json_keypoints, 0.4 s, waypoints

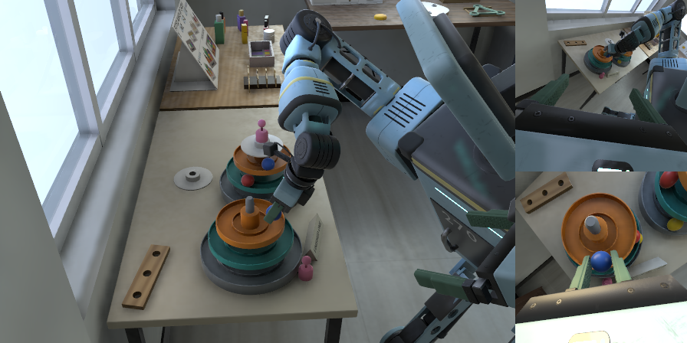R 429 -293 941, 27 -34 -90, -77 -64 0, 34. L 414 151 1212, 13 -85 -52, -94 -27 20, 110. Base. Camera 828 431 1649, -36 -73 -58, -89 46 -1
{"right": {"points": [395.7, -252.1, 1049.4, 449.6, -275.7, 941.3, 407.6, -310.2, 941.6]}, "left": {"points": [397.9, 252.8, 1273.6, 352.7, 133.8, 1224.5, 475.2, 168.8, 1198.8]}, "base": [0.0, 0.0, 0.000]}

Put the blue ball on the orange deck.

{"right": {"points": [395.6, -252.3, 1016.5, 447.3, -277.7, 908.4, 409.6, -308.7, 908.7]}, "left": {"points": [397.6, 252.7, 1273.3, 352.6, 133.6, 1224.2, 475.0, 168.8, 1198.6]}, "base": [0.1, 0.4, 0.000]}
